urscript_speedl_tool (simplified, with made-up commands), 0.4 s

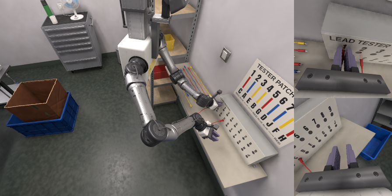R 400 829 357, 76 47 -45, -50 0 -86, 20. L 523 863 635, 86 48 16, 19 0 -98, 11. Base. Camera 1004, -2 77 64, 100 3 0

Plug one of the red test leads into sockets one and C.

right: speedl(in_tool([0.000, 0.000, 0.000, 0.00, 0.00, 0.00]), a=5)
right: rq_move(201)
left: speedl(in_tool([-0.001, -0.001, -0.002, 0.00, 0.00, 0.00]), a=5)
left: rq_move(199)
set_base([0.000, 0.000, 0.000])
